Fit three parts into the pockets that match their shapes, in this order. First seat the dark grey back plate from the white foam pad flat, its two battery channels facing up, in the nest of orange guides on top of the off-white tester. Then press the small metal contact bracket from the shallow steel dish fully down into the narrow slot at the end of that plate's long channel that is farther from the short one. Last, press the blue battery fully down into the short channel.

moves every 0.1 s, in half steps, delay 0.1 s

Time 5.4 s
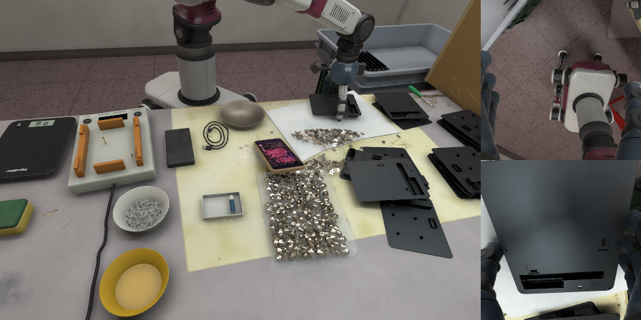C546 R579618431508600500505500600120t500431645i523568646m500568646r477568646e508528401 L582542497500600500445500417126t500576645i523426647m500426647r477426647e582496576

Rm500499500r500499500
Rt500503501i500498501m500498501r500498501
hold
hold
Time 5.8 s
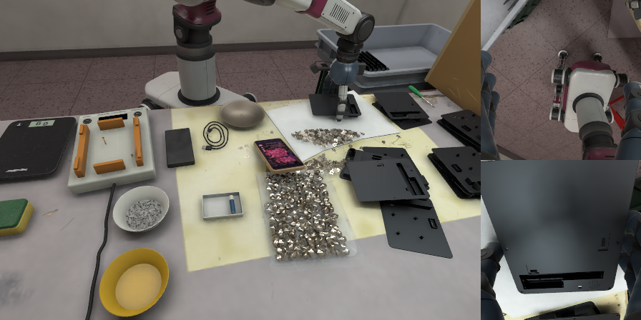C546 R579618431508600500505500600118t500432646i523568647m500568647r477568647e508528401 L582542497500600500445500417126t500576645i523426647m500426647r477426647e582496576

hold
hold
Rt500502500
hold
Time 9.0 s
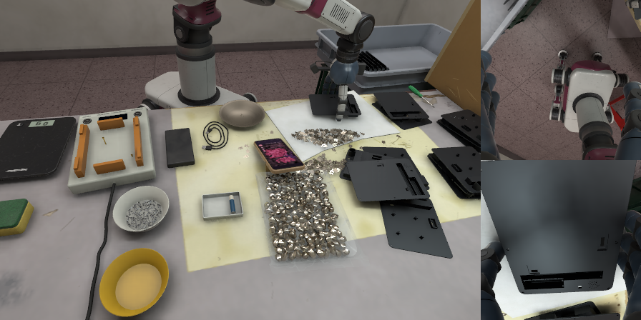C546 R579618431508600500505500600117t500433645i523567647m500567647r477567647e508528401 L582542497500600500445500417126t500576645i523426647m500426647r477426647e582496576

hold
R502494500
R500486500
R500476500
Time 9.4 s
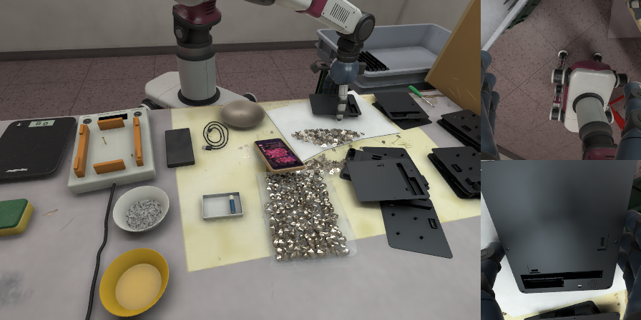C546 R579617431508600500505500600117t500433645i523567647m500567647r477567647e508527401 L582542497500600500445500417126t500576645i523426647m500426647r477426647e582496576

R498468498
R490460495
R479456491
R461452484 L500500500
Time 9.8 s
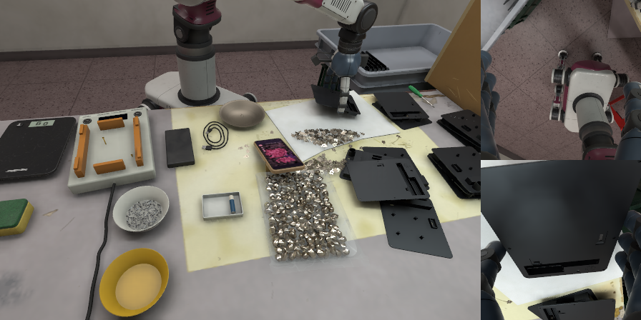C546 R577609430508600500505500600116t500433645i523567647m500567647r477567647e505522398 L582542497500600500445500417126t500576645i523426647m500426647r477426647e582496576

R443454474m500499500
R428458459500510502500t500502499i500498499m500498499r500498499
R435470458500514502500t500503499i500497499m500496499r500496499
R464486474500510502500t500503500i500496500m500496500
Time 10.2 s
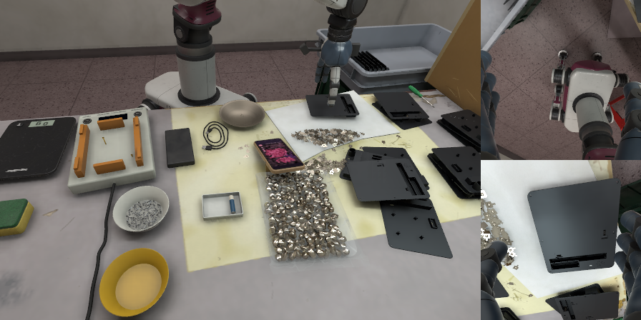C546 R563600422508600499511500599110t500436645i523564647m500563646r477563646e493514390 L582542497500600500445500417126t500576645i523426647m500426647r477426647e582496576

Rt500503500i500495500m500495500r500495500
Ri500495500m500495500r500494500
Rt500503500i500495500m500495500r500494500
Ri500495500m500495500r500494500
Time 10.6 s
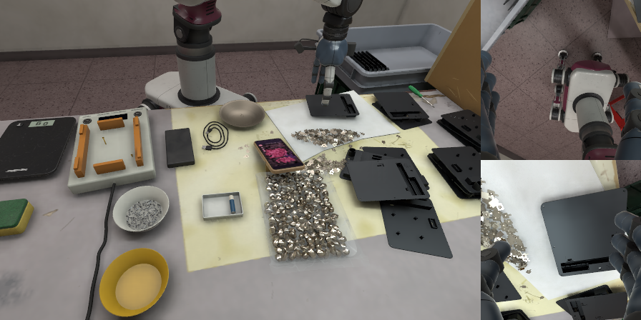C546 R563600422508600499511500599102t500438645i523559647m500558647r477558646e492514389 L582543497500600500445500417126t500576645i523426647m500426647r477426647e582496576

Rt500503500i500495500m500495500r500494500
Rt500503500i500495500m500495500r500494500
Rt500504500i500495500m500495500r500494500
Rt500504500i500495500m500495500r500494500
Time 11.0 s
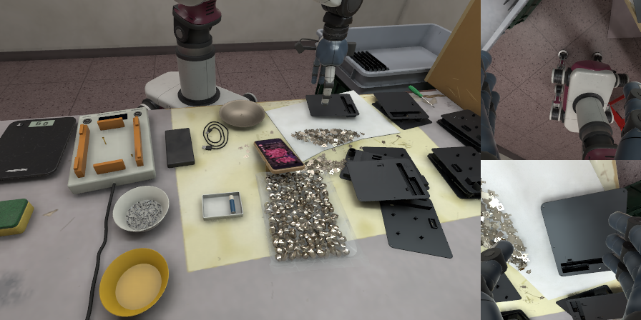C546 R563600422507600499511500599093t500441645i523553647m500552646r477551646e492514389 L582542497500600500445500417126t500576645i523426647m500426647r477426647e582496576

Rt500504500i500495500m500495500r500494500
Rt500504500i500495500m500495500r500494500
Rt500505500i500495500m500495500r500494500
Rt500505500i500495500m500495500r500495500
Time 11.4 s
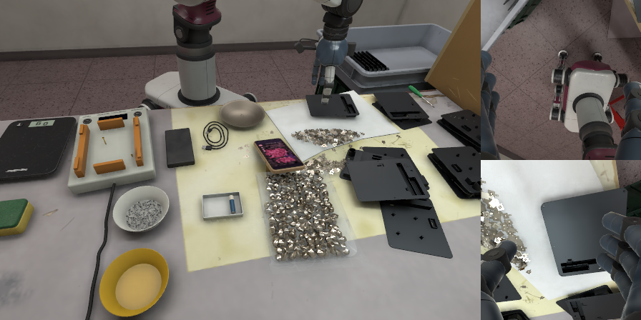C546 R563600422507600499511500599083t500446645i523547647m500547646r477544646e492514389 L582542497500600500445500417126t500576645i523426647m500426647r477426647e582496576

Rt500505500i500495500m500495500r500495500
Rt500505500i500495500m500495500r500495500
Rt500505500i500495500m500495500r500495500
Rt500505500i500495500m500495500r500495500
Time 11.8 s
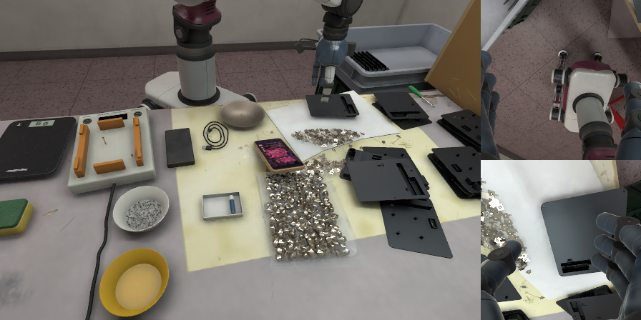C546 R563600422507600499511500599073t500451645i523541647m500541646r477538646e492514389 L582542497500600500445500417126t500576645i523426647m500426647r477426647e582496576

Rt500505500i500495500m500495500r500495500
Rt500505500i500495500m500495500r500495500
Rt500504500i500495500m500495500r500495500
Rt500505500i500495500m500495500r500495500
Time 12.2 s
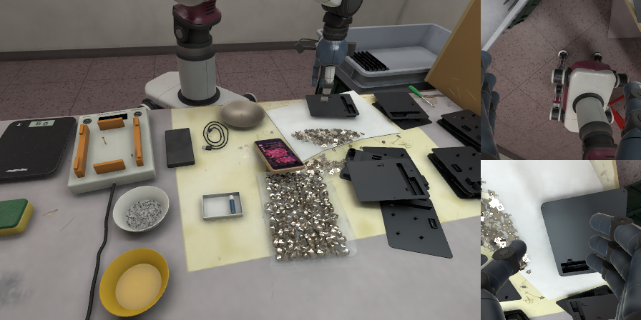C546 R563600422507600499511500599061t500456645i523535647m500535646r477532646e492514389 L582542497500600500445500417126t500576645i523426647m500426647r477426647e582496576

Rt500505500i500495500m500495500r500495500
Rt500505500i500495500m500495500r500495500
Rt500505500i500495500m500495500r500495500
Rt500505500i500495500m500495500r500495500
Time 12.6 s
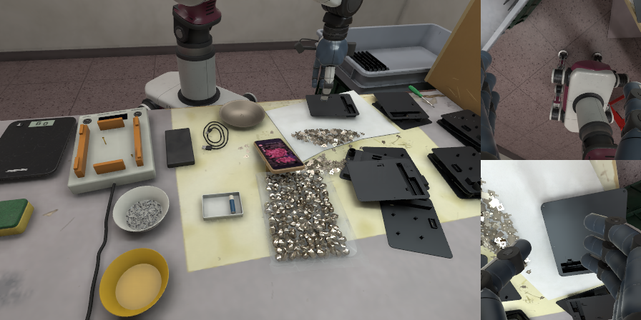C546 R563600422507600499511500599051t500461645i523530647m500530647r477527646e492514389 L582542497500600500445500417126t500576645i523426647m500426647r477426647e582496576

Rt500505500i500495500m500495500r500496500
Rt500505500i500495500m500495500r500496500
Rt500505500i500495500m500495500r500496500
Rt500505500i500495500m500495500r500496500
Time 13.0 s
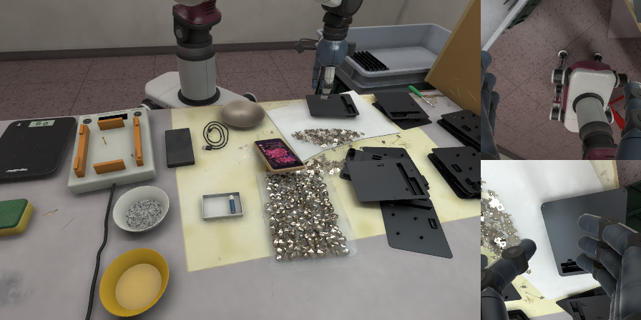C546 R563600422507600499511500599040t500466645i523524647m500524647r477522646e492514389 L582542497500600500445500417126t500576645i523426647m500426647r477426647e582496576

Rt500506500i500495500m500495500r500496500
Rt500506499i500495500m500495500r500496500
Rt500506499i500495500m500495500r500496500
Rt500506500i500495500m500495500r500496500
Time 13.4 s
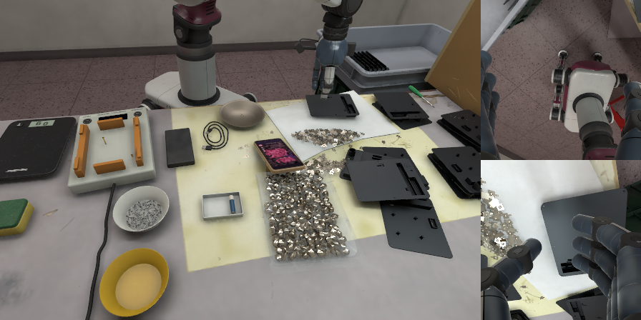C546 R563600422507600499511500599028t500472645i523518647m500518647r477517646e492514389 L582542497500600500445500417126t500576645i523426647m500426647r477426647e582496576

Ri500495500m500495500r500496500
Rt500504500i500495500m500495500r500496500
Rt500505500i500495500m500495500r500496500
Rt500505500i500495500m500495500r500496500
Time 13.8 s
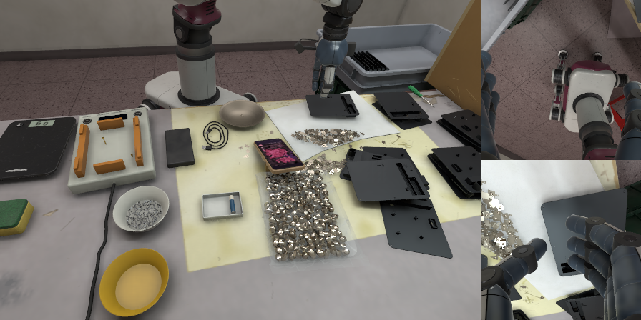C546 R563600422507600499511500599017t500477645i523513647m500512647r477513646e492514389 L582542497500600500445500417126t500576645i523426647m500426647r477426647e582496576

Rt500505500i500495500m500495500r500496500
R502502502t500499500i500509500m500509500r500509500
R511506509500496500500t500490500i500516500m500516500r500517500
R523512515500494500500t500481500i500523500m500523500r500519500
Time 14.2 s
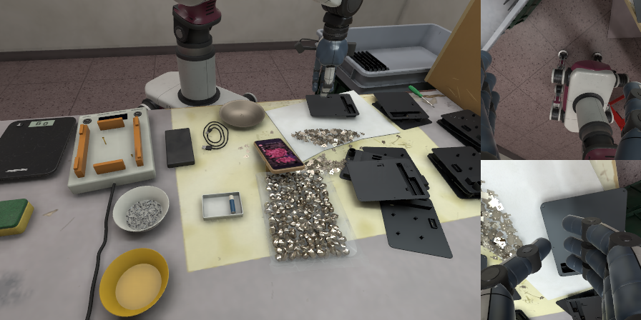C546 R564601423507600499510500600027t500476645i523520647m500520647r477521646e493514390 L582542497500600500445500417126t500576645i523426647m500426647r477426647e582496576

R531514520500492500500t500475500i500526500m500526500r500522501
R533514520500492498500t500472500i500526501m500526501r500527501
R531516520500492498500t500471500i500531500m500531500r500530500 L500500500
R531516520500492498500t500470499i500528499m500529499r500532499
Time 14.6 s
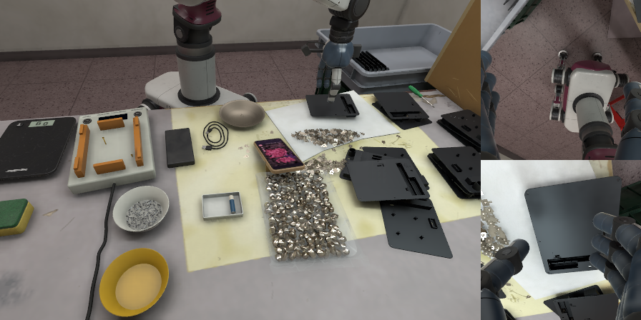C546 R571605427508600499504500600092t500445646i523554648m500554648r477553648e499518394 L582542497500600500445500417126t500576645i523426647m500426647r477426647e582496576

R531516522500492500500t500478500i500525499m500525499
R529514520500492500500t500485500
R519508513t500494500i500507499m500507499r500508499
Rt500495499
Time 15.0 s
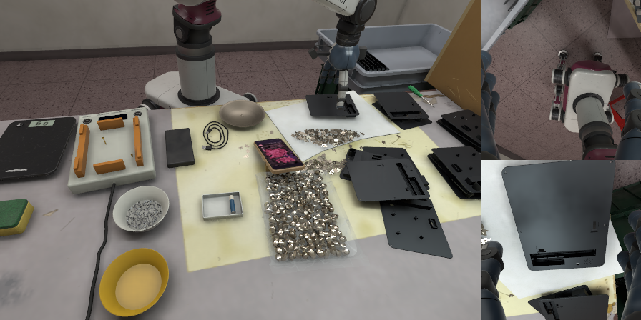C546 R576607430508600500500500600126t500427646i523574647m500574647r477573647e504521398 L582543497500600500445500417126t500576645i523426647m500426647r477426647e582496576

Rt500497499r500503500
Rt500498499
hold
hold
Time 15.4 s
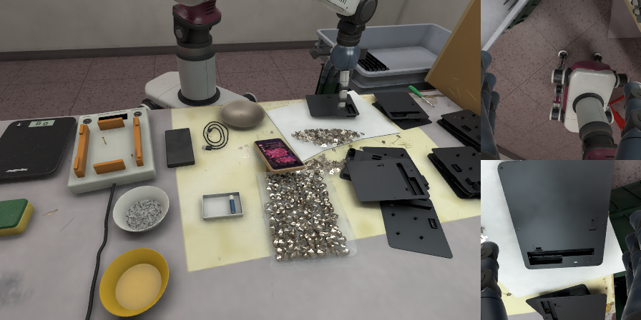C546 R576607430508600500500500600126t500425645i523574647m500574646r477574647e504521398 L582543497500600500445500417126t500576645i523426647m500426647r477426647e582496576

hold
hold
hold
R502524500t500503500i500497500m500497500r500497500
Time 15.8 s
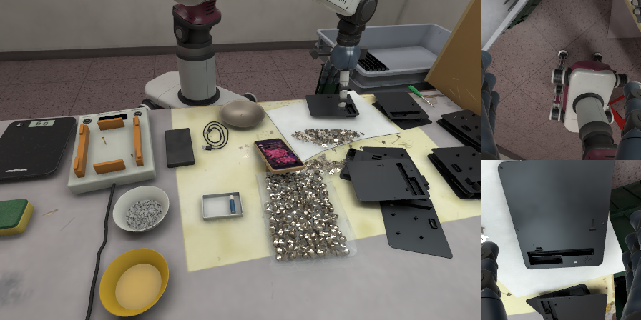C546 R576607430508600500500500600126t500425645i523574647m500574646r477574647e504521398 L582542497500600500445500417126t500576645i523426647m500426647r477426647e582496576

R504544500t500504502i500497501m500497501r500498501
R504546500t500502500i500498500m500498500r500498500
R502534500t500504502i500498501m500498501r500498501
R502526500t500500499i500500499m500499500r500499500
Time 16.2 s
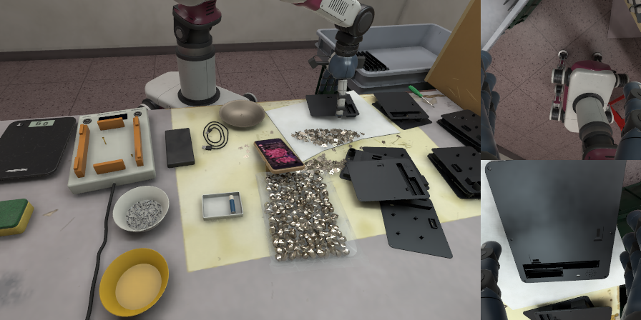C546 R576615430508600500500500600125t500428646i523571647m500571647r477571647e506525399 L582543497500600500445500417126t500576645i523426647m500426647r477426647e582496576

R502522500t500503500i500498500m500498500r500499500
R502514500t500506502i500496501m500496501r500497501
R500506500t500498499i500501500m500501499r500501499
Rr500501499
